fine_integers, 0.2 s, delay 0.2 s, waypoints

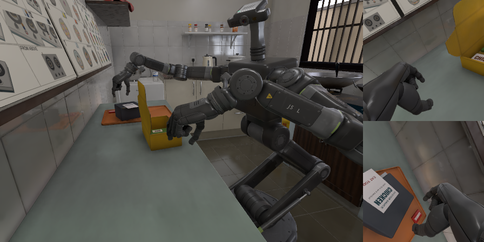R 657 -406 949, 9 -23 -97, 94 33 1, 41, tips 15 8 124, 15 85 125, 6 44 74, -10 40 66, -21 39 60. L 516 300 945, 16 -27 -95, -93 28 -24, 28, tips 14 -17 124, 15 -77 125, 7 -44 74, -10 -41 66, -21 -39 60. Base. Camera 669 782 1169, -29 -90 -33, -95 31 -1
65660,-40564,94861,16965,23845,-2077,4104,1505,842,12447,1476,8507,12538,641,4384,7397,-988,3994,6570,-2149,3923,5962,51610,29966,94469,18037,-24878,4970,2834,1448,-1674,12426,1490,-7654,12531,668,-4363,7399,-992,-4066,6565,-2128,-3917,5964,0,0,0

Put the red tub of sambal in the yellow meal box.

71083,-46530,92861,19831,21763,-2502,4153,1519,749,12445,1478,8527,12538,643,4384,7407,-990,3998,6585,-2130,3923,5965,51595,30034,94473,17926,-24932,4991,2843,1460,-1650,12427,1492,-7630,12528,660,-4362,7245,-995,-4064,6567,-2067,-3924,5893,-3,14,3
